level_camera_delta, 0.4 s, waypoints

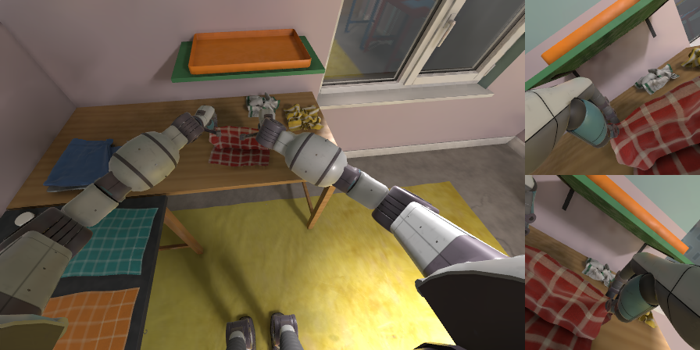R 13 610 688, 1 92 40, 3 -40 92, 0, tips 23 51 151, 31 70 154, 6 71 154. L -229 610 710, 1 92 40, -2 40 -92, 0, tips 22 -51 151, 30 -68 154, 6 -65 152. Base. Head -6 54. Camera 749, 0 81 58, 100 0 0

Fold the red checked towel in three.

R498536462509500500500t502524490i498483493m500492497 L498537463509500500500t503476489i499519492m500505498 B500500500 E500500
